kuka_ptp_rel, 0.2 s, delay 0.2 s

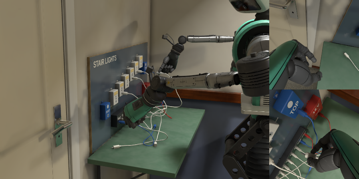R joints 62 85 -62 96 93 -61 104, 508 -410 1072, 37 72 -58, 24 -68 -69, 1, tips 16 36 124, 16 59 125, 7 45 65, -10 42 58, -22 42 52. L joints -5 86 -11 124 60 -39 86, 440 270 1001, 11 -60 -80, -88 -43 21, 14, tips 15 -26 125, 15 -67 125, 7 -43 74, -10 -40 66, -21 -39 59. Torso joints 356. Base. Camera 102 1349 1389, 29 -93 -23, -95 -30 1

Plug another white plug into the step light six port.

R: PTP_REL {A1 2.21, A2 -3.91, A3 -0.43, A4 -2.33, A5 -4.72, A6 -1.82, A7 7.68}
R: GRIP(0.6)
L: PTP_REL {A1 -0.25, A2 0.37, A3 0.10, A4 0.16, A5 -0.10, A6 0.26, A7 0.37}
L: GRIP(14.5)
